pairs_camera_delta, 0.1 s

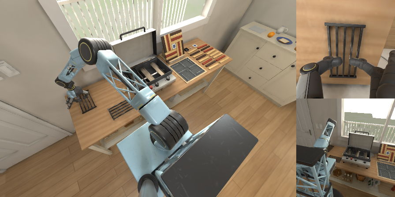R -618 10 1039, -1 53 85, -83 47 -31, 17, tips 0 -21 158, 30 124 157, 0 19 160, -30 125 157. Base. Camera 955, 0 -53 -85

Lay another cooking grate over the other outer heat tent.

position x=-1 y=+0 z=+5 grip=-1 thumb thumb_x=+0 thumb_y=+0 thumb_z=+0 index index_x=+0 index_y=+0 index_z=+0 middle middle_x=+0 middle_y=+0 middle_z=+0 ring ring_x=+0 ring_y=+0 ring_z=+0 | base forward=+0 left=+0 turn_left=+0.0
